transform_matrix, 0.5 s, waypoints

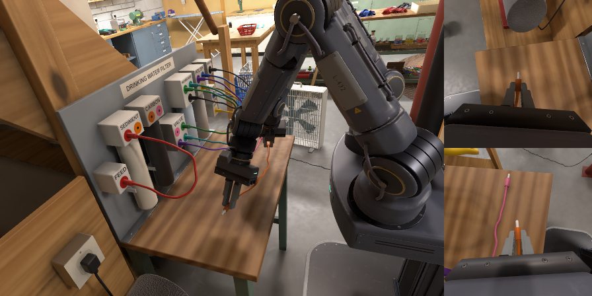R 402 -154 73, 14 -39 -91, -97 -23 -6, 12. L 441 200 88, 18 43 -88, 96 -28 6, 12. Base. Camera 211 716 613, 35 -78 -52, -94 -33 -12
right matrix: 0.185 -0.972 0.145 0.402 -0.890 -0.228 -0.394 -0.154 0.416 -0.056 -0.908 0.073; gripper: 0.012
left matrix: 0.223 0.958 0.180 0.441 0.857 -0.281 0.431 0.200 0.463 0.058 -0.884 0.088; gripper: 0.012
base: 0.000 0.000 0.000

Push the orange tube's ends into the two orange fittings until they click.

right matrix: 0.608 -0.712 0.352 0.401 -0.756 -0.654 -0.018 -0.030 0.243 -0.255 -0.936 0.152; gripper: 0.000
left matrix: 0.590 0.684 0.429 0.484 0.713 -0.691 0.120 0.188 0.379 0.235 -0.895 0.170; gripper: 0.000
